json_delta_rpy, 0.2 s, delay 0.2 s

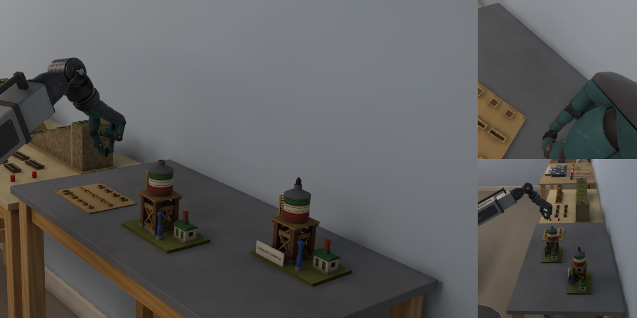R 653 133 168, 0 1 -100, 99 -11 0, 0, tips 15 38 122, 16 61 122, 7 33 73, -8 29 67, -16 31 59. Base. Camera -386 -1318 678, 69 66 -28, 70 -71 5

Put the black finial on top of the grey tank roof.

{"arm": {"position": {"x": 6.6, "y": -46.1, "z": 15.0}, "grip": 0.01}}
